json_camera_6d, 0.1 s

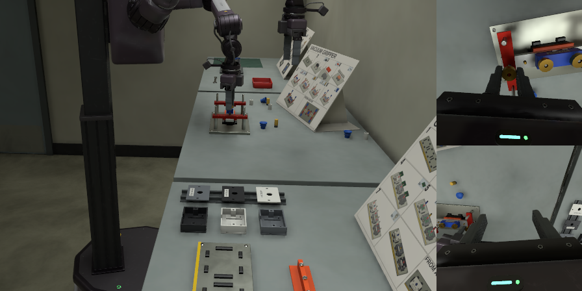R 225 -269 1372, -2 93 36, 14 36 -92, 79. L 42 -145 1609, -1 93 36, 27 -34 90, 24. Base. Camera 1390, 2 -93 -36
{"right": {"position": [0.225, -0.269, 1.372], "rotation": [0.990, -0.033, 0.140, 0.142, 0.356, -0.924], "gripper": 0.079}, "left": {"position": [0.042, -0.145, 1.609], "rotation": [-0.962, -0.109, 0.249, 0.272, -0.341, 0.900], "gripper": 0.024}, "base": [0.000, 0.000, 0.000]}

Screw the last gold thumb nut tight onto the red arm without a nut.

{"right": {"position": [0.225, -0.269, 1.371], "rotation": [0.990, -0.033, 0.140, 0.143, 0.356, -0.924], "gripper": 0.079}, "left": {"position": [0.042, -0.143, 1.610], "rotation": [-0.962, -0.110, 0.249, 0.272, -0.342, 0.900], "gripper": 0.019}, "base": [0.000, 0.000, 0.000]}
